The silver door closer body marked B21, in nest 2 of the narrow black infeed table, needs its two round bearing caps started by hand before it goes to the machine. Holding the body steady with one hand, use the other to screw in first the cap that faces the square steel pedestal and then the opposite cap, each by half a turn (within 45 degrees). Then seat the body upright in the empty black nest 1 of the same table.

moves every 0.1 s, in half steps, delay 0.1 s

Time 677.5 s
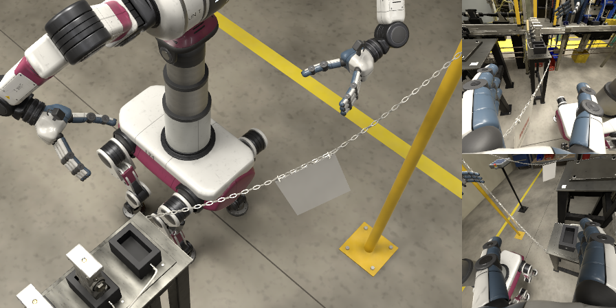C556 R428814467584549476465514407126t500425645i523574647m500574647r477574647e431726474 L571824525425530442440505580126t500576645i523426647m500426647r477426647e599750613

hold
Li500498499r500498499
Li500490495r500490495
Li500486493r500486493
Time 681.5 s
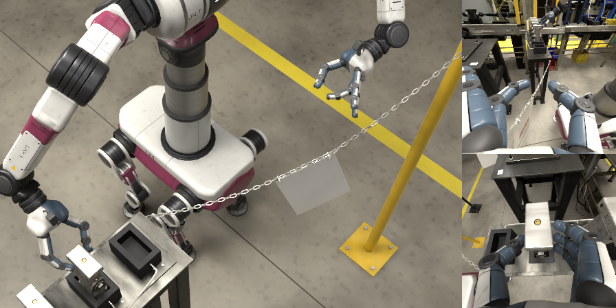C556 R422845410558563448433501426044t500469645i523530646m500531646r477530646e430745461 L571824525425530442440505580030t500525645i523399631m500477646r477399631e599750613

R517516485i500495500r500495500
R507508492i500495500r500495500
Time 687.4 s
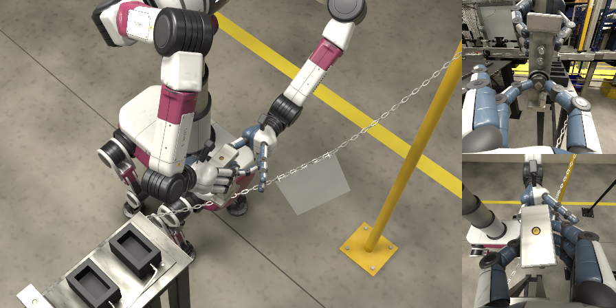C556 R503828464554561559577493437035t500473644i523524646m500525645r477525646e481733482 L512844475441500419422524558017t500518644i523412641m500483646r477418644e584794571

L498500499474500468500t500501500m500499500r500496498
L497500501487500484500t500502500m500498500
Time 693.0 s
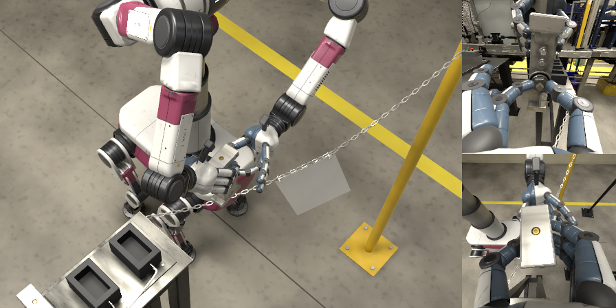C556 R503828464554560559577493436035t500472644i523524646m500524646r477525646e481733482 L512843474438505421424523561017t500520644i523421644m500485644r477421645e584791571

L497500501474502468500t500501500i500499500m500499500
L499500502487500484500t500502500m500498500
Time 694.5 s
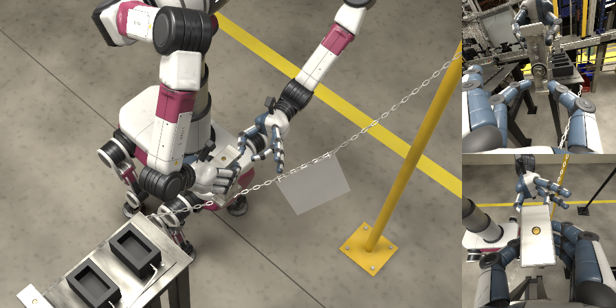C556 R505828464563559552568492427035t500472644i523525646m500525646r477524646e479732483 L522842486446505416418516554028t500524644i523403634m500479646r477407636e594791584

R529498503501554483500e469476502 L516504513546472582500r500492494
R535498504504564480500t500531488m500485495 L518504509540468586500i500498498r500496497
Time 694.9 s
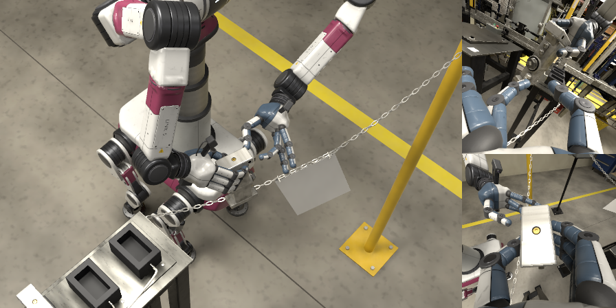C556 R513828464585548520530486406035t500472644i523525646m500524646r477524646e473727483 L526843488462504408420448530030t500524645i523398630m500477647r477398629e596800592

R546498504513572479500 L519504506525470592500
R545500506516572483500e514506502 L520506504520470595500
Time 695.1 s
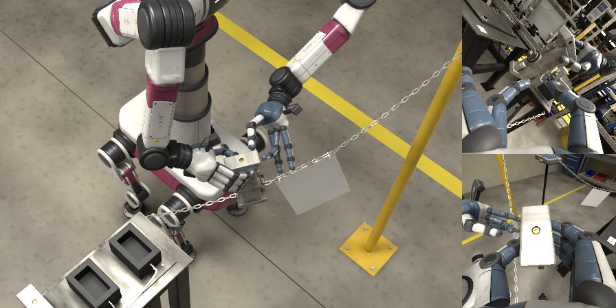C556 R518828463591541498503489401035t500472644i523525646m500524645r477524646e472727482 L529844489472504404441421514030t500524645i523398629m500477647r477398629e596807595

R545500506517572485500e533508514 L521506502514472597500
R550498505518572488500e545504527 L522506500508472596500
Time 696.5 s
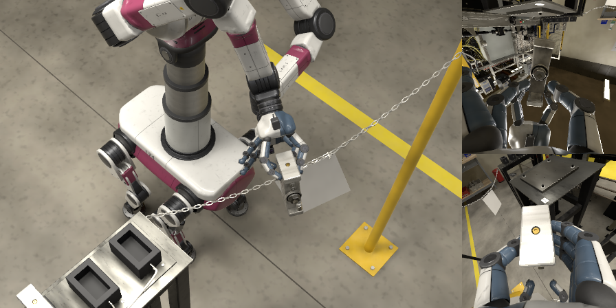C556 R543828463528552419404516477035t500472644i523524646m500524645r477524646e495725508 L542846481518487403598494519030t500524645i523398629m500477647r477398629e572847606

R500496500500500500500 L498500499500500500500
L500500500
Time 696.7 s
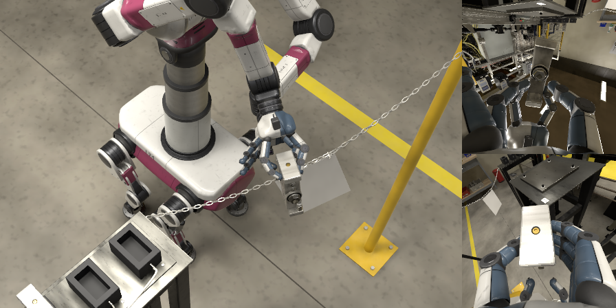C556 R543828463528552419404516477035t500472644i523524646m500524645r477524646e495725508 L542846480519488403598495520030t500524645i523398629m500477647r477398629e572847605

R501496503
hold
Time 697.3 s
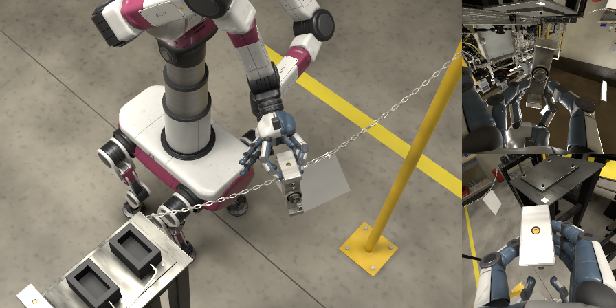C556 R543828463528552419404516477035t500472644i523524646m500524645r477524646e495725508 L543846479518488402598494519030t500524645i523398629m500477647r477398629e572846604

L505496472
L506496474t500495500m500504500
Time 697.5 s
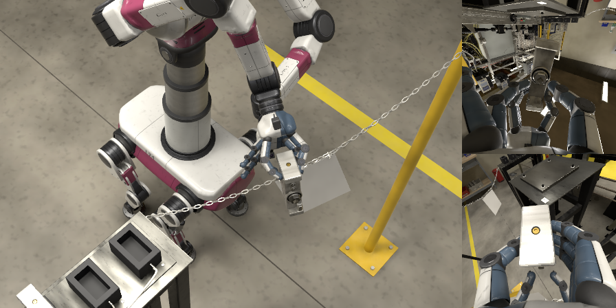C556 R543828463528552419404516477035t500472644i523524646m500524645r477524646e495725508 L543846476517487402598494518030t500524645i523398629m500477647r477398629e571846601

L504496480m500505500
L503498488t500494500
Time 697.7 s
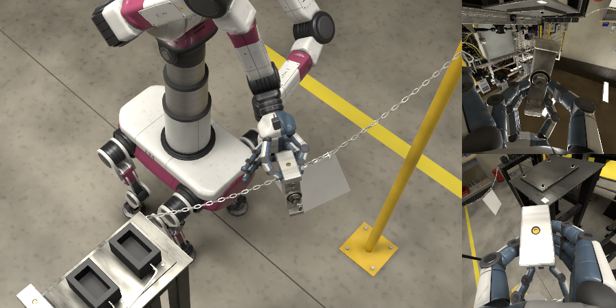C556 R543828463528552419404516477035t500472644i523524646m500524645r477524646e495725508 L544845473517487402598495518027t500523645i523398629m500479647r477398629e571845599

Lt500499500m500505500
Lm500505500
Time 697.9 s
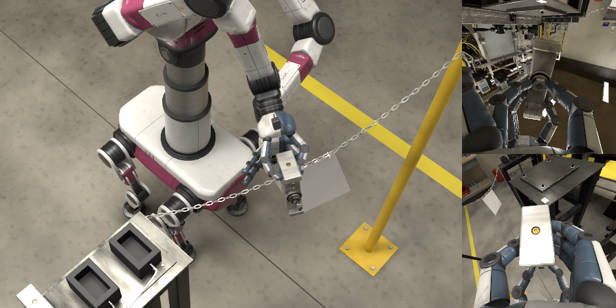C556 R543828463528552419404516477035t500472644i523524646m500524645r477524646e495725508 L544845472517488402598494518022t500521645i523398629m500481647r477398629e571845599

Lt500493498m500509497
L500498500t500479491i500504504m500526487r500505504
Lt500468484i500506505m500540474r500506505
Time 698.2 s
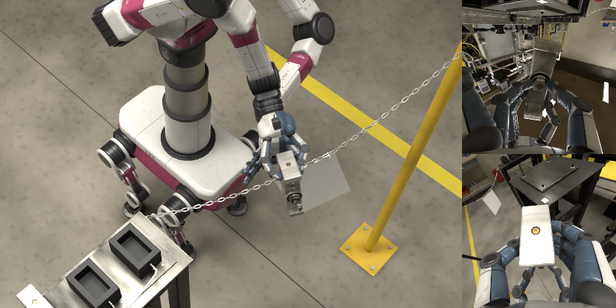C556 R543828463528552419404516477035t500472644i523524646m500524645r477524646e495725508 L544845472517488402598494518018t500520645i523398630m500484646r477398630e571845599

L500498500502500496500t500466481m500544469r500506505
L498500499503500488500i500506505r500506505
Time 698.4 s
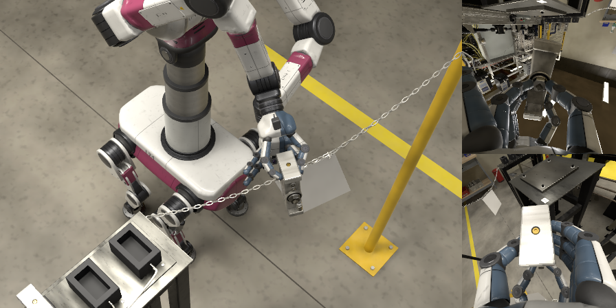C556 R543828463528552419404516477035t500472645i523524646m500524645r477524646e495725508 L544845472517488402598494518017t500519645i523402633m500484646r477402633e571845599

L497500501506496470500i500506505r500506505
L497500501511492448500i500507505r500507505
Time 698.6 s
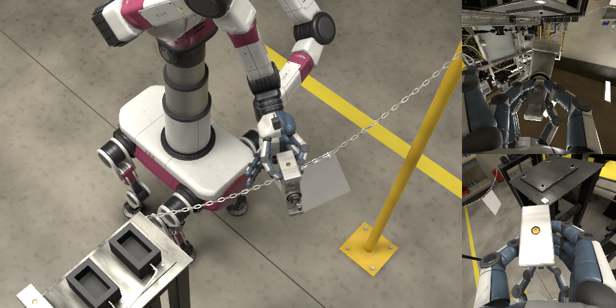C556 R543828463527552419404516478035t500472645i523525646m500524645r477524646e495725508 L544845472518488402597488519017t500519645i523404635m500484646r477405635e572843598

L496500498516490424500m500543470r500507504e518474482
L496500498519488406500r500506504
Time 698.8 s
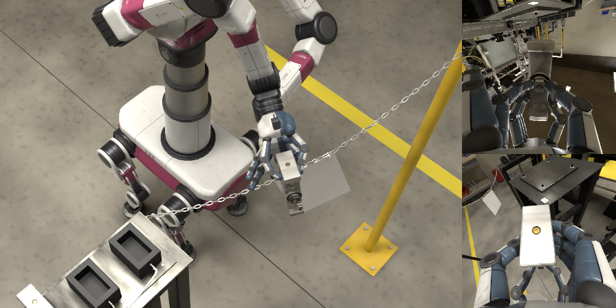C556 R543828463528552419404516478035t500472645i523525646m500524645r477524646e495725508 L545845472519489402591466522017t500519645i523409639m500484646r477409638e574841596

L496500500521488396500i500505503r500507504
L496500498523486393500i500506503r500507504
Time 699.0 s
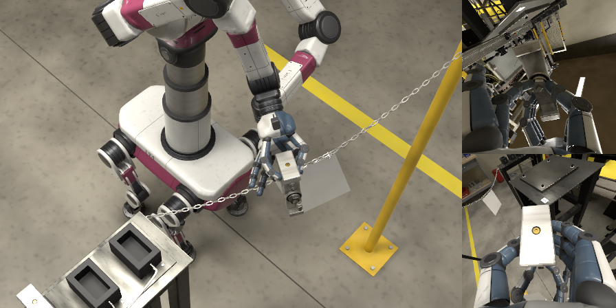C556 R543828463528552419404516478035t500472644i523525646m500524645r477524646e495725508 L544845472520489403572435523017t500519645i523411640m500484646r477412640e576837593

L496502498523486391500r500505503
L496502498523486391500i500504502m500543471r500504502
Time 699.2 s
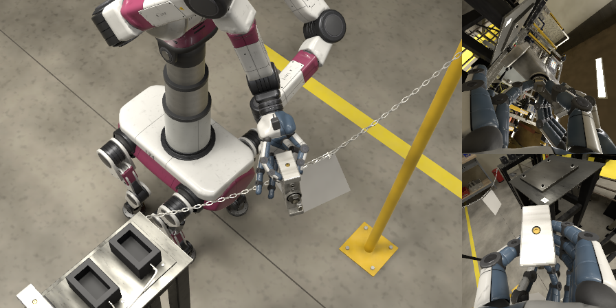C556 R543828463528552419404516478035t500472644i523525646m500525645r477524646e495725508 L544845472521489403540410519017t500519645i523415642m500485645r477417643e578832590

R501496503 L498502499523486391500i500505502e511460468
L498502499525484391500
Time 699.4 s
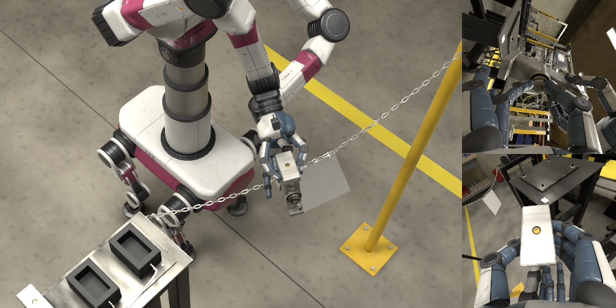C556 R543828463528552419404516477035t500473644i523525647m500525646r477525646e495725508 L544846472522488403501401512017t500519645i523417643m500485645r477418644e580828586

L498502499525484391500
L498504499523484393500i500503501r500502500
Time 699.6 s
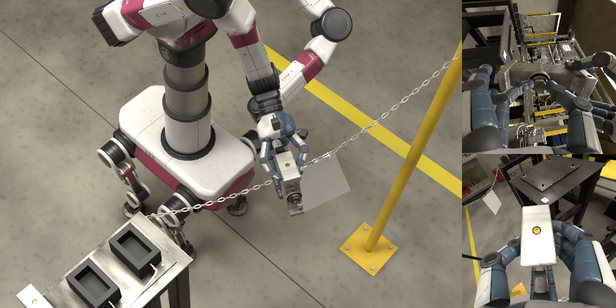C556 R543829463528552419404516477035t500473644i523525647m500525646r477525646e495726508 L544846472523488404462407503017t500519645i523420644m500485645r477420644e580823583

L500504500523484393500
L500504500525484391500
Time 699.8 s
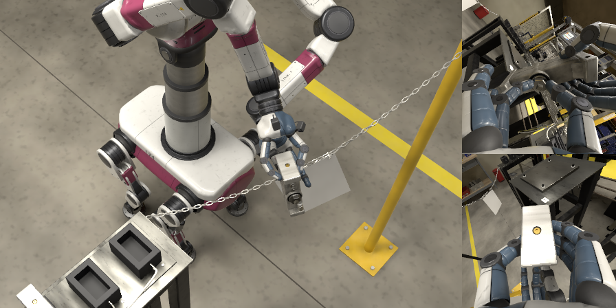C556 R543829463528552419404516477035t500473644i523525647m500525646r477525646e495726508 L544846472524486404430429493017t500519645i523421644m500485645r477421645e581819579

L500502500524484393500
L500502500522484399500
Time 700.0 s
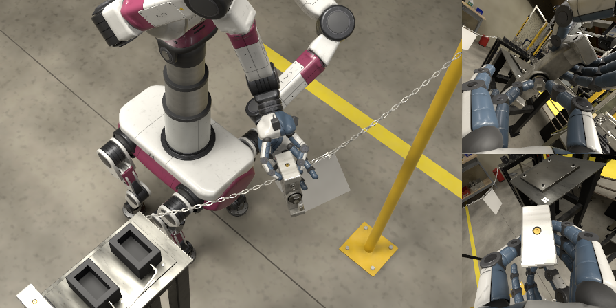C556 R543829463528552419404516477035t500473644i523525647m500525646r477525646e495726508 L545845472524485404409462484017t500519645i523422645m500484645r477422644e580814575

L500502500519486413500
L502502501515490433500t500473487m500535480r500501501
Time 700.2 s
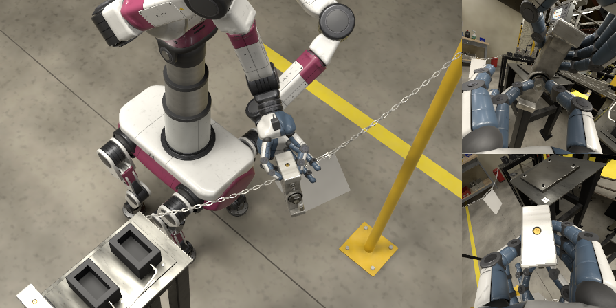C556 R543828463528552419404517477035t500473644i523525647m500525646r477525646e495726508 L545845472523483404403497477017t500519645i523422645m500484645r477422644e579810572

Rr500478492 L502502501509492456500t500490497m500513496r500501500
L499502502505496476500t500501500m500499500r500501500
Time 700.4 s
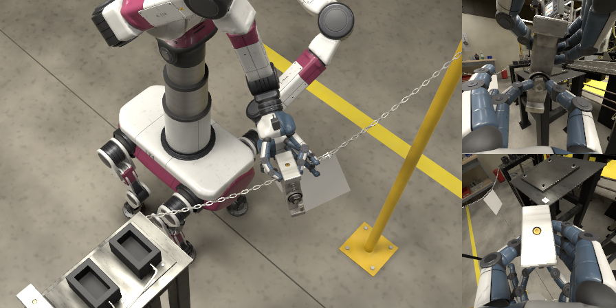C556 R543828463529552419404517477035t500473644i523525647m500525646r477525646e495726508 L545845471522483404405519474017t500519645i523422645m500484646r477422645e579807570

Lt500502500m500498500r500500499
L502502501502498496500t500504500m500498500r500499500
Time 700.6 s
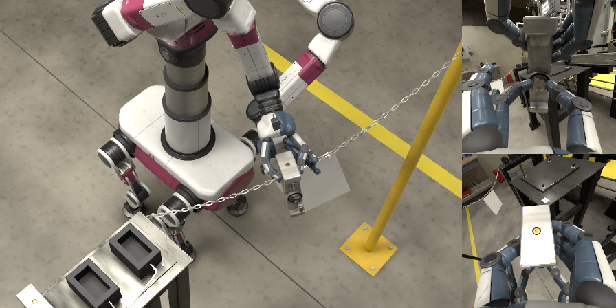C556 R543828463528551419404517477035t500472645i523525647m500525646r477525646e495725508 L545845472522483404407525474021t500520645i523422645m500482646r477423645e579807570

Lt500504500m500498500r500499500
Li500498499m500497500r500498499
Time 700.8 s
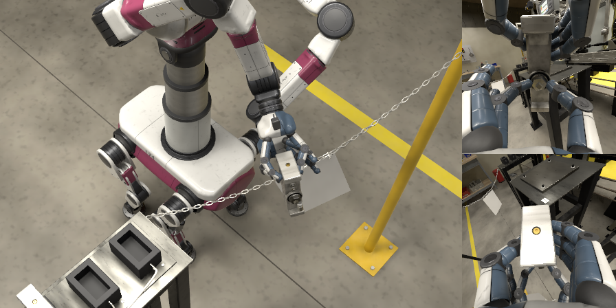C556 R543828463528552419404516477035t500472645i523525647m500525646r477525646e495725508 L545846472523483404407526473024t500522645i523422645m500481646r477422644e579807570

L499500502
L499500508
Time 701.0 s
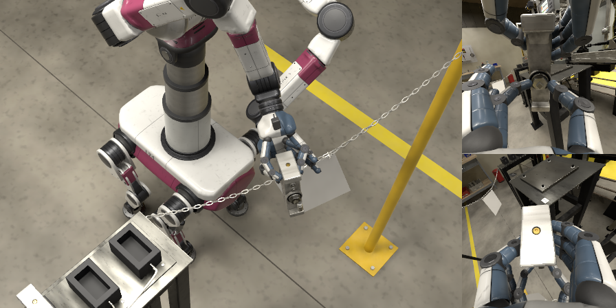C556 R543828463528552419404516477035t500472645i523525647m500525646r477525646e495725508 L545846472523483404407526473027t500524645i523422644m500480646r477421644e579807570

L498502516r500499500
L493504532i500491495r500492496e511510515
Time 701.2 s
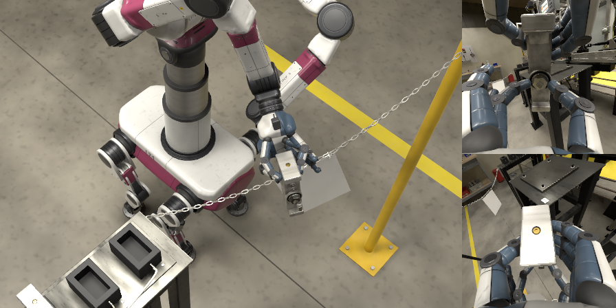C556 R543828463528552419404516477035t500472645i523525647m500525646r477524646e495725508 L545846473523483404407526473028t500525645i523421644m500479646r477421643e579807570

L490508546500502500500i500488494r500491495
R494496498 L491506553502504501500i500485491m500499500r500488493
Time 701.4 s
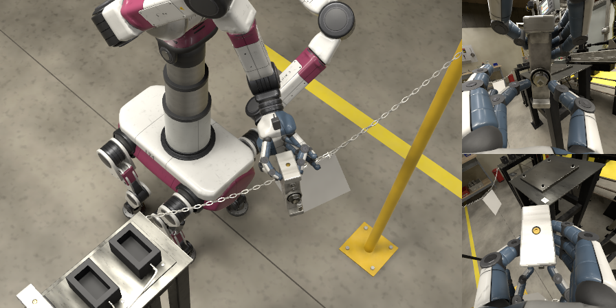C556 R543828463528552419404516477035t500472645i523525647m500525646r477525646e495725508 L544847477523484404407526473029t500525645i523417642m500478646r477417642e581808573

R487496490500498500500 L493504553504508502500i500489493r500485491
R466498471499492502500 L498500547508516501500i500490493r500488492
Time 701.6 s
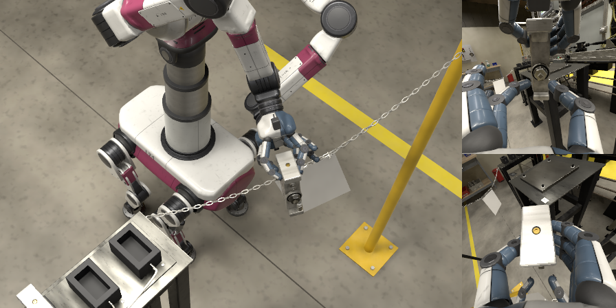C556 R543828462528552419404516477035t500472645i523525647m500525646r477524646e494725507 L543847483521485403406526476029t500525645i523409637m500478646r477411638e584808575

R442498452500488504500 L503498540512522503500i500491494r500492494
R411496433500484504500 L510494534517528505500r500496496
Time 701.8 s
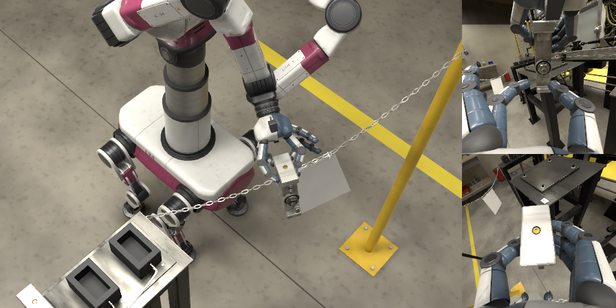C556 R537828457531552421405514472035t500472645i523525647m500525646r477524646e489724502 L543847488513490401404525485029t500525645i523401632m500478646r477402633e588803579

R383496422501480507500 L511492531521534507500i500497497r500498498
R364496420501476509500 L511490531521538507500i500499499r500498498
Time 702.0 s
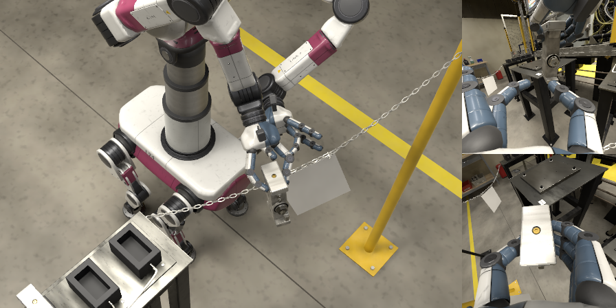C556 R528828450534553423406513467035t500472645i523525647m500525646r477524646e479721493 L544847491504496400403524495030t500525645i523399630m500478646r477403634e593795584

R355496427501474509500e346486422 L513488531522540505500i500497498
R349496440503474510500e329492443 L516488530524540505500
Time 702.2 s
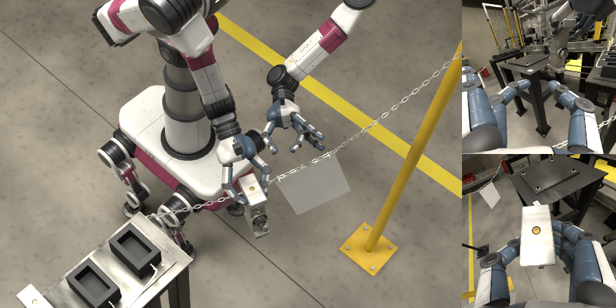C556 R509828439541555428411509456035t500472645i523525646m500525646r477524646e462720484 L545846495486505401403521515030t500525645i523400631m500478646r477405635e597787589

R349496453503474510500e315494467 L516490530523538507500i500498498r500496496
R346496469501474509500e308500495 L514490529523538507500i500499499r500495496
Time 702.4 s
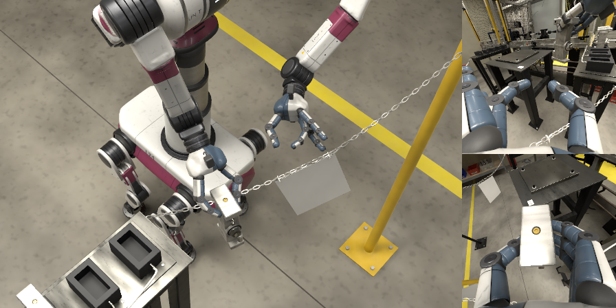C556 R497828435545557431414507450035t500472645i523525646m500525646r477524646e441719480 L546845498475511404405518526030t500525645i523398630m500478646r477405636e599779594

R346496480501474509500e337498524 L514490529524540505500
R350500492501476509500e390492541 L515492528522536505500
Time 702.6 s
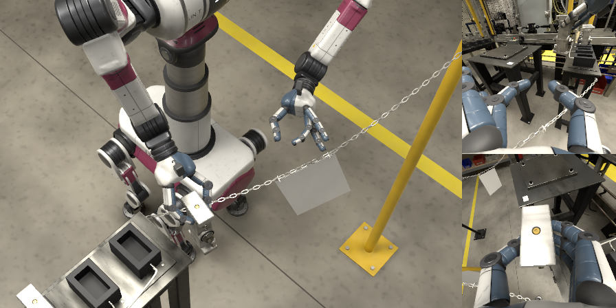C556 R480828432550559437419505441035t500472645i523525646m500525646r477524646e422719481 L547844501462518409409512541030t500525645i523397629m500478646r477404635e601774599

R357504500500478511500e438488540 L518494525520532504500r500496497
R381512505501482509500e480494518 L514496519516526502500r500496496
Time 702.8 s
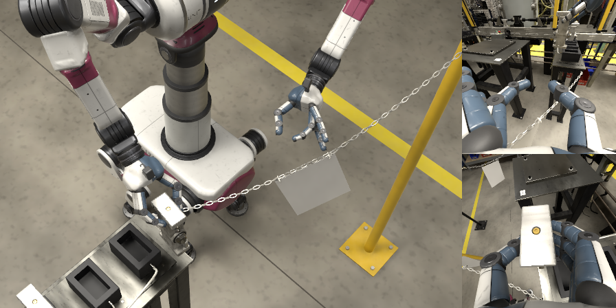C556 R464829432554561442425503434035t500472645i523525646m500525646r477524646e413718486 L548843504450524417415507552030t500525645i523397629m500478646r477401633e600768600

R411516507501488507500e507502499 L508498512512520503500
R448518505500494504500e519508484 L504498506508512501500
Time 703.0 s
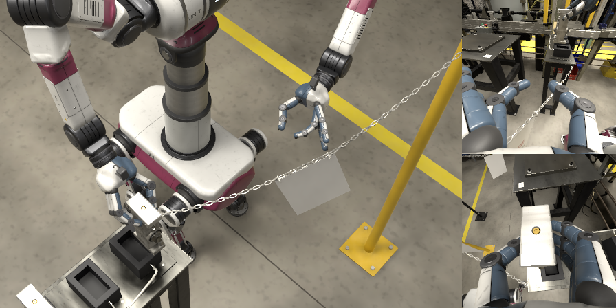C556 R450832433556563446430502428035t500472645i523525646m500525646r477524646e413718486 L549843506442528424421502561030t500525645i523397629m500478646r477399631e599764598

R478516502e522512479 L503498503504506502500
R493512501499498502500e523510481
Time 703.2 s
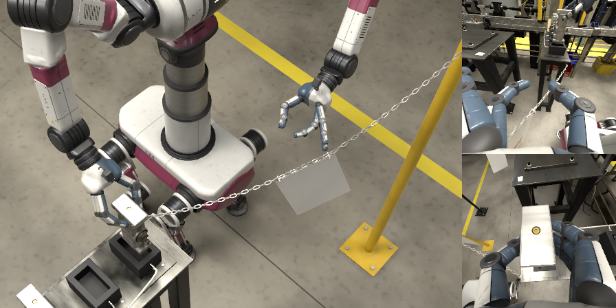C556 R448834433556563447431501428035t500472645i523525646m500525646r477524646e415720483 L549843507440530426422501563030t500525645i523397629m500478646r477398629e598762596

R497506501e520506489
R500500500e513504495
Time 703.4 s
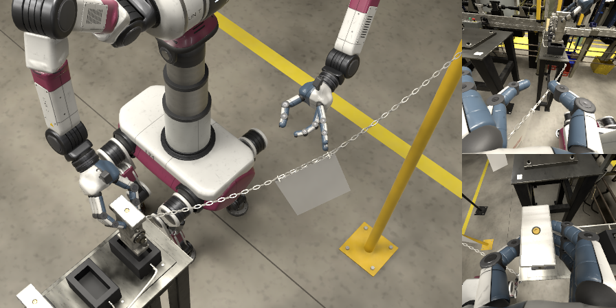C556 R447835433557563447431501427035t500472645i523525646m500525646r477524646e417721482 L550843507440529426423501563030t500525645i523397629m500478646r477398629e598762596

hold
hold
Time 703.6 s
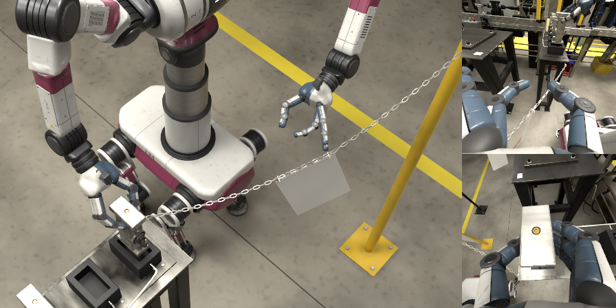C556 R447836433557563447431501427035t500472645i523525646m500525646r477524646e417721481 L549843507440529426423501563030t500525645i523397629m500478646r477398629e598762596

hold
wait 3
R499494502
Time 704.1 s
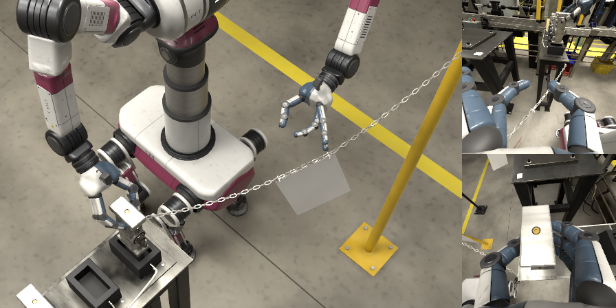C556 R447835433556563447431501427035t500472645i523525646m500525646r477524646e417721481 L549843507440529426423501563030t500525645i523397629m500478646r477398629e598762596

hold
hold
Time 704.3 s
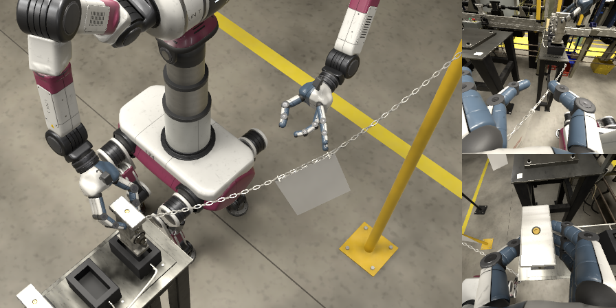C556 R447835433556563447431500427035t500472645i523525646m500525646r477524646e418720481 L549843507440529426423501563030t500525645i523397629m500478646r477398629e598762596

hold
R502498501e510502496
